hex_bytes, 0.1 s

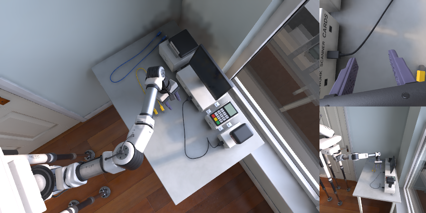R 69 1094 251, 40 84 -38, -70 0 -72, 52. Base. Camera 1182, 0 98 21, 100 0 0

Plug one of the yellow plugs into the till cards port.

7BB85D80A7887FF8BD87A800800800
